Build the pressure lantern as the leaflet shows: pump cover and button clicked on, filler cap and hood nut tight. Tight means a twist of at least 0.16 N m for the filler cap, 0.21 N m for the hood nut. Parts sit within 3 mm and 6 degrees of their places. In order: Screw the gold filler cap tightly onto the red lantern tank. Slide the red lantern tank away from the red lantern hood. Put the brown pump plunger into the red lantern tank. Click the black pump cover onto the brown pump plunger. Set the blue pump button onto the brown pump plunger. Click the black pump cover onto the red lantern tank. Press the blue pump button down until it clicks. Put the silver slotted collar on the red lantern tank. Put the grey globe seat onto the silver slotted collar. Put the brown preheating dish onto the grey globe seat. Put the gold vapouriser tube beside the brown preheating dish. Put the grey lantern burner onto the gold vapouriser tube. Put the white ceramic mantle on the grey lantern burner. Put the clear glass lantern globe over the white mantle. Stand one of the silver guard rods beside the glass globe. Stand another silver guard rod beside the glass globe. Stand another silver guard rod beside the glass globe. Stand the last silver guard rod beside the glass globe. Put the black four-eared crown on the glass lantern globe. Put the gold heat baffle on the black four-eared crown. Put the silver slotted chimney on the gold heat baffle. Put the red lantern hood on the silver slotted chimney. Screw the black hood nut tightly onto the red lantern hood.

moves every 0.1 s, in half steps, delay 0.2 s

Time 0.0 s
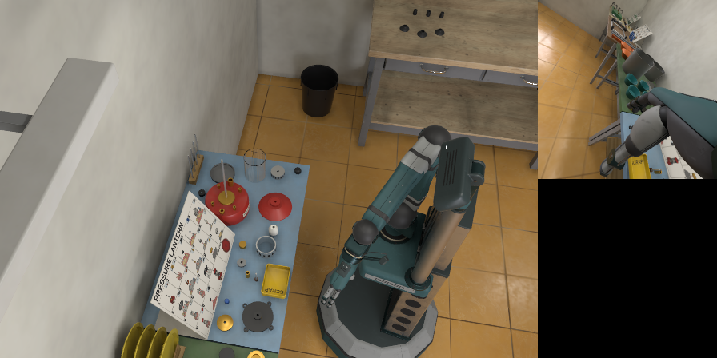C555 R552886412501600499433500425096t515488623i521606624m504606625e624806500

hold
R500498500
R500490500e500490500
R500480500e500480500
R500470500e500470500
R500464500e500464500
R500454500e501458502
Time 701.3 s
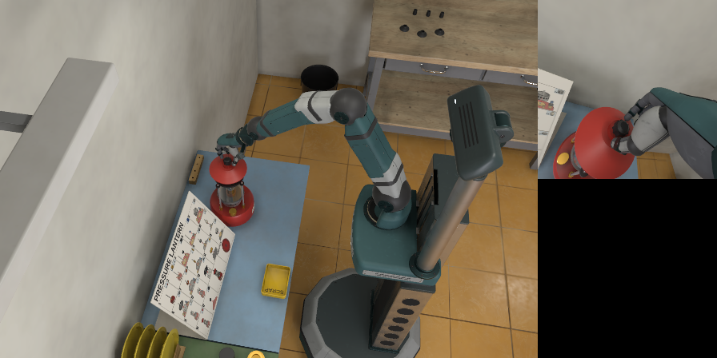C555 R460860525495600493416500555024t515520625i515574625m507543574e550752485

R500500496521470492500
R500498496521470492500
R499500494521470492500
R497500495521470494500
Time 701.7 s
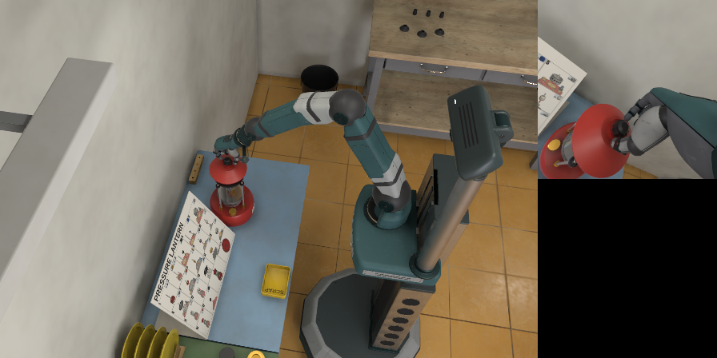C555 R460860525502600507406499535024t515520625i515574625m507543574e549752484

R500502496522470496500
R500500496522470496500
R502500495523470497500
R500500496524472499500
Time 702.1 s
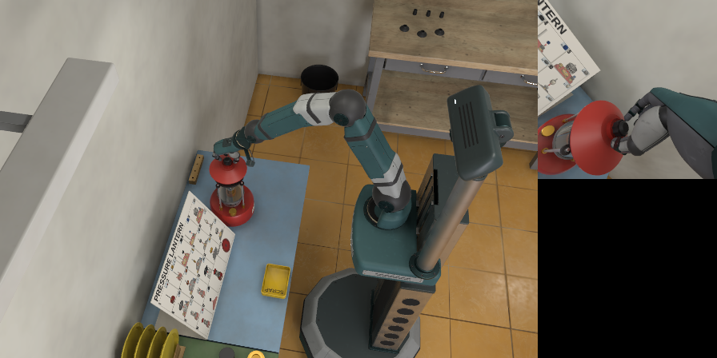C555 R460861524503597523401500514024t515520625i515574625m507543575e549752483

R502502495522474500500
R502502495520478499500
R501502497513484500500
R501500497510490502500
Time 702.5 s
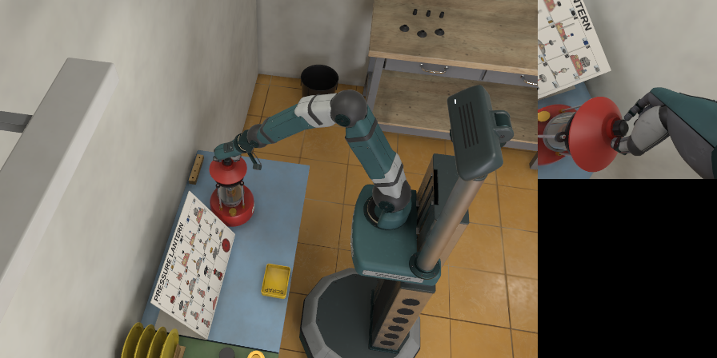C555 R460860524498592539400500495024t515520625i515574625m507543575e550751482

R500500500
hold
hold
Rt500506500i500495500
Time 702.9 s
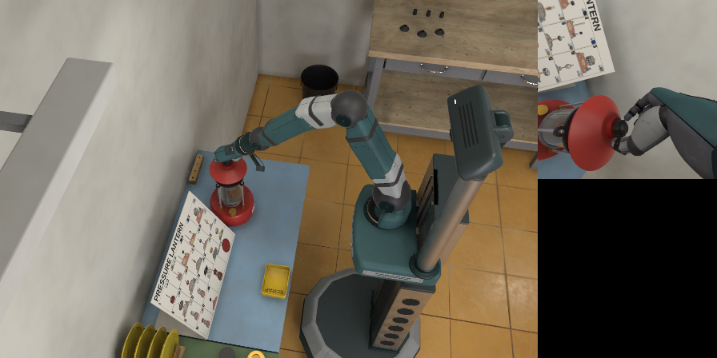C555 R460860524495590544401500488024t515520625i515574625m507543575e550751482

hold
Ri500495500
Rt500505500i500495500
Rt500505500i500495500
Rt500501500i500499500
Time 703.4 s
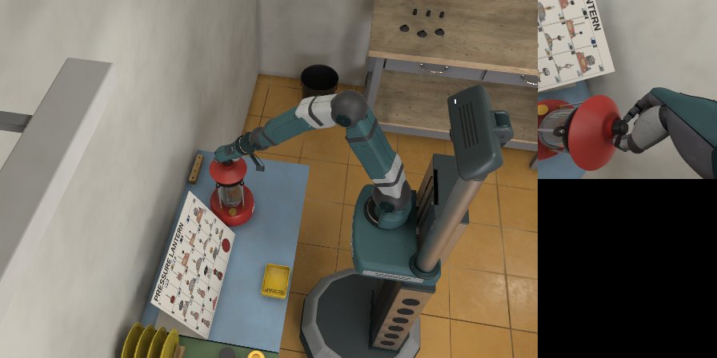C555 R460860524495590544401500489016t515525625i515569625m507543575e550751482

Rt500506498i501494498m500500499
Rt501513496i502488496m500500497
Rt501517495i502483495
Rm500500497
Rm500500497
R500498500497502499500m500500497
R500498500496504500500m500500497
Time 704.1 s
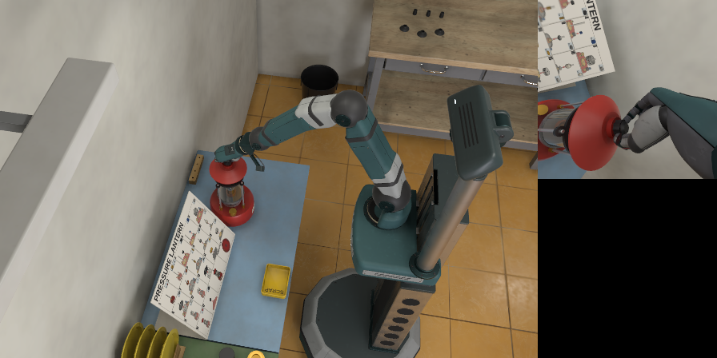C555 R460861524495590544401500489012t515528624i515566625m507543571e550751482

R500498500493506499500
R501498502491510500500m500500497
R501498502488512499500
R501498502488512499500t504517496m500500497
